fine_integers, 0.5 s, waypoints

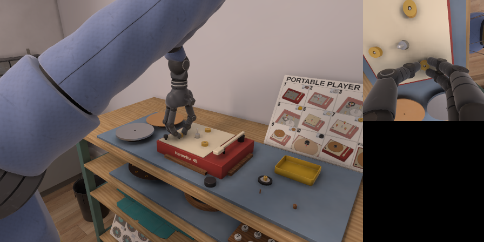R 702 -63 88, -1 1 -100, -95 30 1, 12, tips 0 -18 176, 15 17 177, -15 16 177. Base. Camera 29 -657 506, 69 61 -39, 65 -76 -3
70170,-6257,8762,18582,-25270,-181,1247,0,-1821,17600,1517,1725,17742,-1517,1627,17684,0,0,0

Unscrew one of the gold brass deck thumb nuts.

70053,-6064,8647,28280,-13539,-199,29,0,-1139,17375,1517,1304,17604,-1517,1342,17597,2,2,-3
